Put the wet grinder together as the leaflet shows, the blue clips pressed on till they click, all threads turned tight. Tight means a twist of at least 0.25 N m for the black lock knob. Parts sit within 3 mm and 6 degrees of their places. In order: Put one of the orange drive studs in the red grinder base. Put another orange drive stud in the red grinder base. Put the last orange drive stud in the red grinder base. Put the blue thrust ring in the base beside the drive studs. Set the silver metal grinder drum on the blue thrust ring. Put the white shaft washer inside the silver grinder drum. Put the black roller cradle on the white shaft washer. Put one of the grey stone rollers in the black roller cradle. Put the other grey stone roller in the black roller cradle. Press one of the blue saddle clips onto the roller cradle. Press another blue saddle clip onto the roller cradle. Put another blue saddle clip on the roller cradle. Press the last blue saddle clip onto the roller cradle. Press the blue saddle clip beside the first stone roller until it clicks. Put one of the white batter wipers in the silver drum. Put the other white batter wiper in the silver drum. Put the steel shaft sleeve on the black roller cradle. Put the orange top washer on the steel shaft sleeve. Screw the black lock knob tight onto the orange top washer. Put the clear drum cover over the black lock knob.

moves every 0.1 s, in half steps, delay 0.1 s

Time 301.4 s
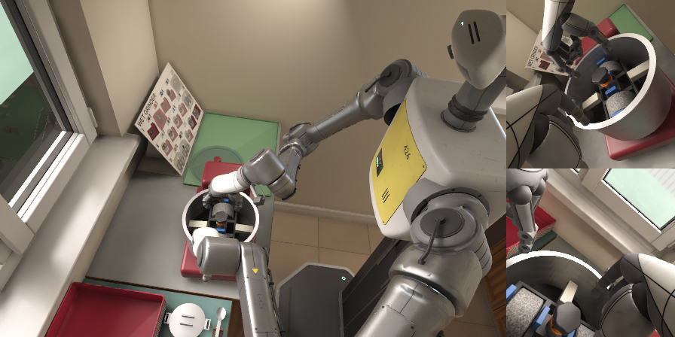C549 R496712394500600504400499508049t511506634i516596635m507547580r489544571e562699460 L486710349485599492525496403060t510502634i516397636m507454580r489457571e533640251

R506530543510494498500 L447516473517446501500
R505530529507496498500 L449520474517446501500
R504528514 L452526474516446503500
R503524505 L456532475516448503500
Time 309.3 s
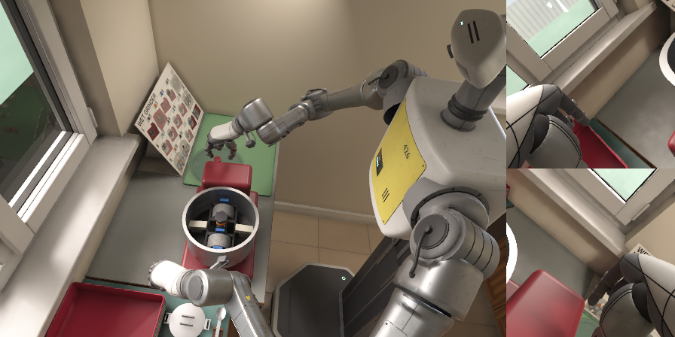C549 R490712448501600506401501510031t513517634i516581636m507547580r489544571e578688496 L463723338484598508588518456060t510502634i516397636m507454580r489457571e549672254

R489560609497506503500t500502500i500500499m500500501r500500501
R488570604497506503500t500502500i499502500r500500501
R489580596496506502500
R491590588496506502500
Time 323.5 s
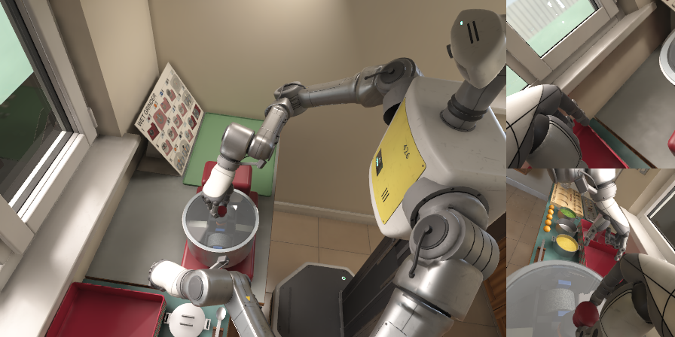C549 R495710389503600498446500416010t516532633i517568635m507549567r489546560e551676485 L463723337484598508588518456060t510502634i516397636m507454580r489457571e550672254

Rt501520494
Rt501520493
Rt501520493
Rt501520493
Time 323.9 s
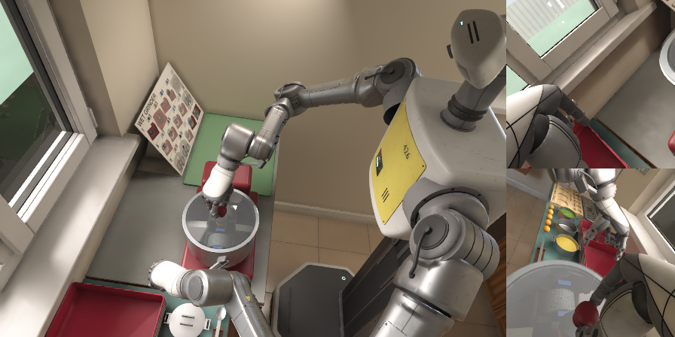C549 R495710389503600498446500416010t516532633i517568635m507549567r489546560e551676485 L463723337484598508588518456060t510502634i516397636m507454580r489457571e550672254

Rt501520494
Rt501520494
Rt501520494
R504500501t501511497i502489497
R506502499t500501500i500499500
R507502498t500499500i500501500
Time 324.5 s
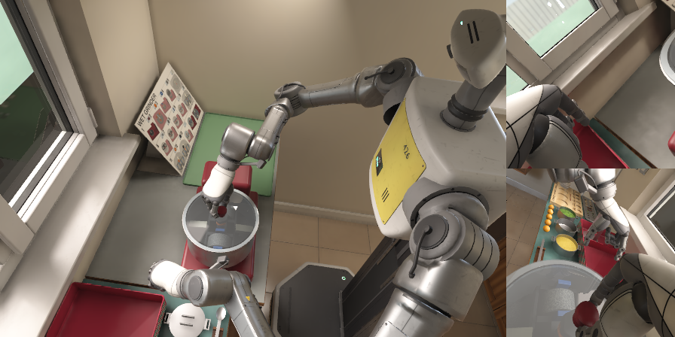C549 R495710389503600498446500416010t516532634i517568635m507549567r489546560e551676485 L463723337484598508588518456060t510502634i516397636m507454580r489457571e549672254

hold
Rt500500499i500501500
Rt500499500
Rt499496500i500504500
Rt498492500i500510500m500499505r500498505
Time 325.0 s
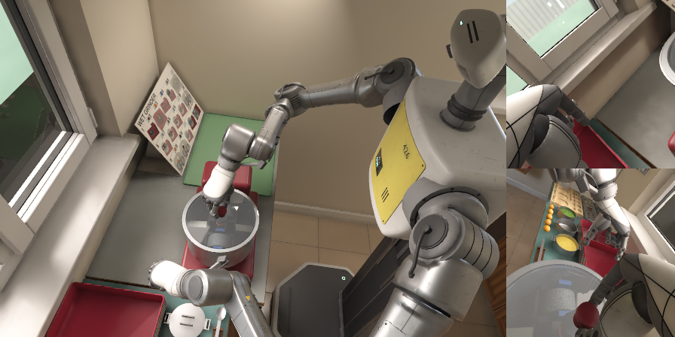C549 R495711388503600498446499416014t515529634i516570635m507549567r489546560e551677485 L463723338484598508588518456060t510502634i516397636m507454580r489457571e550672254

R504488498t498491500i500511500m500499506r500499506
R503464500t498491500m500500506r500499506
R500438510500504500500t499497500i500501500m500500507r500499506
R495422529499510502500t500501500
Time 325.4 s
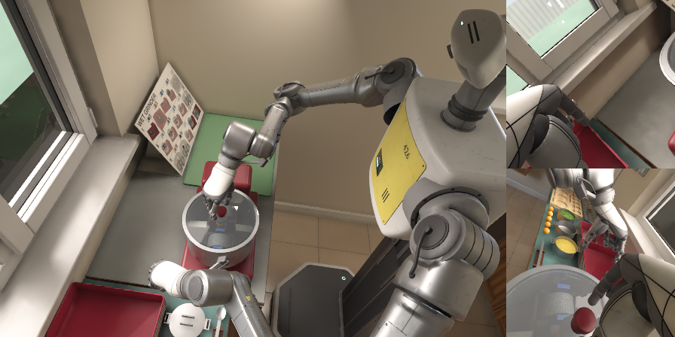C549 R495706388503600498446499416029t513519634i516582635m507548574r489545567e550676485 L463723337484598508588518456060t510502634i516397636m507454580r489457571e550672254

R485432557497520503500m500499505r500499503
R474468592497534507500
R467502617495544509500r500500501
R464520628497546510500
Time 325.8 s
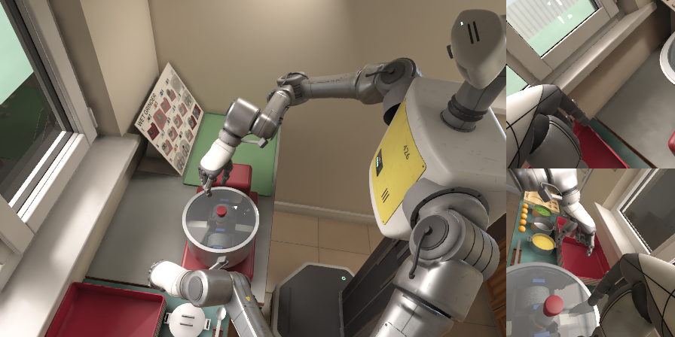C549 R490696402498600495431496428026t514521634i516580635m507547580r489543571e553671493 L463723337484598508588518456060t510502634i516397636m507454580r489457571e550672254

R464528628497548510500
R464532625496548512500
R464532618496546512500
R468528610497542510500
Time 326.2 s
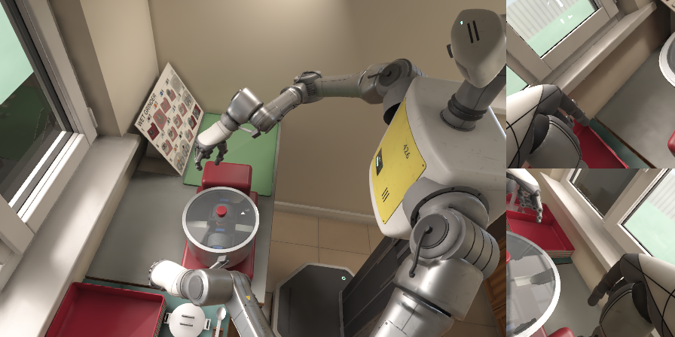C549 R482701428489599494412488455026t514521634i516580635m507547580r489544571e569675503 L463723338484598508588518456060t510502634i516397636m507454580r489457571e550672254

R473522594499536507500
R479516573501524506500
R486510546502514504500
R495504522
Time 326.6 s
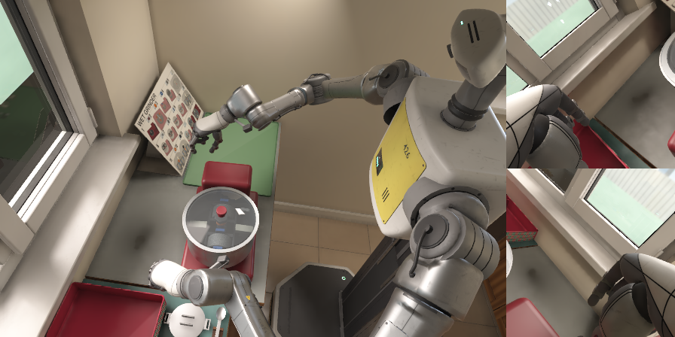C549 R476705446484599495405483475026t514521634i516580635m507547580r489544571e578678506 L463723338484598508588518456060t510502634i516397636m507454580r489457571e549672254

hold
hold
hold
R501498498
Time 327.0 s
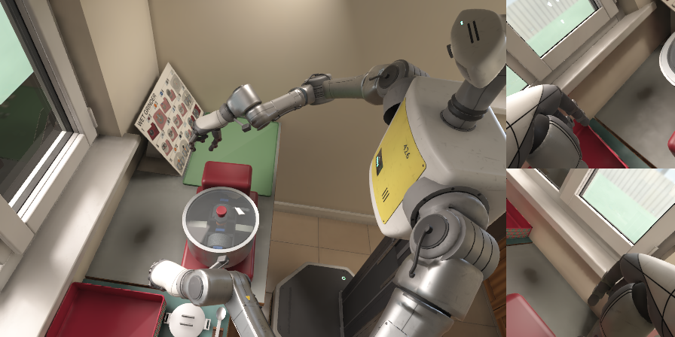C549 R476706448483599496404483477026t514521634i516580635m507547580r489544571e579678506 L463723338484598508588518456060t510502634i516397636m507454580r489457571e549672254

hold
hold
hold
hold
hold
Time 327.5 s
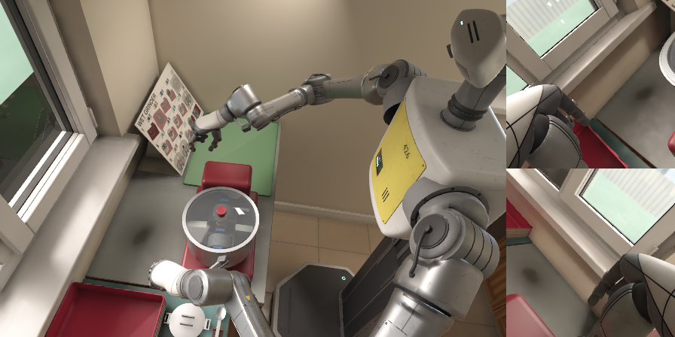C549 R475706448483599496404483477026t514521634i516580635m507547580r489544571e579678506 L463723338484598508588517456060t510502634i516397636m507454580r489457571e549672254

hold
hold
hold
hold
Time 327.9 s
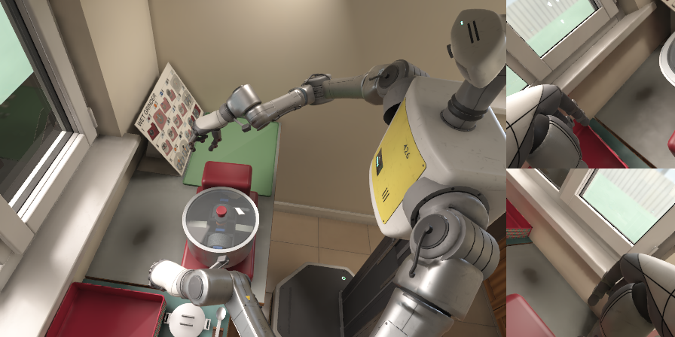C549 R475706448483599496404483477026t514521634i516580635m507547580r489544571e579678506 L463723338484598508588517456060t510502634i516397636m507454580r489457571e549672254

done
